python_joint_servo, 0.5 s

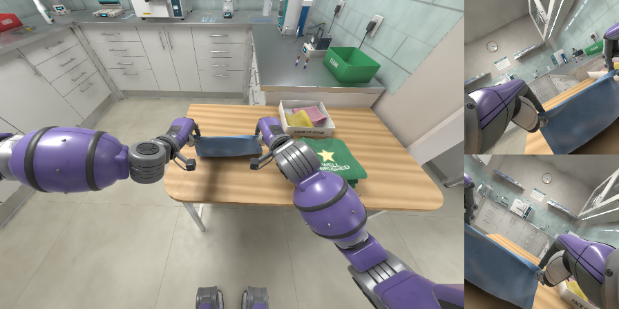R joints 38 23 -29 125 -6 -63 39, 535 -89 935, 50 13 -85, 86 5 51, 0, tips 16 39 124, 17 56 125, 7 45 62, -10 43 56. L joints 108 54 -114 126 -9 -60 110, 532 117 934, 49 -19 -85, -86 8 -51, 0, tips 15 -40 123, 16 -57 125, 6 -45 63, -10 -44 56. Torso joints 434. Base. Head 0 52. Camera 161 0 1310, 62 0 -78, 0 -100 0
right.servo_j([0.659, 0.400, -0.498, 2.188, -0.099, -1.100, 0.672])
right.gripper.move(0.000)
right.move_thumb(0.016, 0.039, 0.124)
right.move_index(0.017, 0.056, 0.125)
right.move_middle(0.007, 0.045, 0.062)
right.move_ring(-0.010, 0.043, 0.056)
left.servo_j([1.882, 0.942, -1.987, 2.201, -0.152, -1.049, 1.919])
left.gripper.move(0.000)
left.move_thumb(0.015, -0.040, 0.123)
left.move_index(0.016, -0.057, 0.125)
left.move_middle(0.006, -0.045, 0.063)
left.move_ring(-0.010, -0.044, 0.056)
torso.move(0.434)
base.move(0.000, 0.000, 0.000)
head.move(-0.002, 0.902)

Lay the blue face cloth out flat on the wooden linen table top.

right.servo_j([0.454, 0.436, -0.516, 2.274, -0.227, -1.027, 0.735])
right.move_thumb(0.016, 0.045, 0.122)
right.move_index(0.018, 0.050, 0.123)
left.servo_j([1.750, 0.961, -2.037, 2.288, -0.308, -1.160, 1.959])
left.move_thumb(0.016, -0.044, 0.122)
left.move_index(0.017, -0.050, 0.123)
